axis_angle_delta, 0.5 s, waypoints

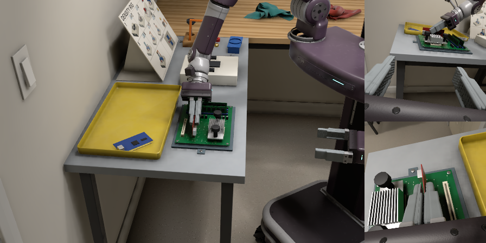R 561 -102 860, 44 65 -62, 82 -57 -1, 6. L 316 194 874, 70 -71 -7, -71 -70 -2, 94. Base. Camera 1089 895 1609, -36 -75 -55, -89 46 -3

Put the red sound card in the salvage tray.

right position: 2.1 -1.8 4.0; rotation: 0.25 0.07 -0.97 9.7; gripper: 0.0
left position: -0.1 0.0 0.0; rotation: 0.12 -0.99 0.05 0.2
base: 0.0 0.0 0.0
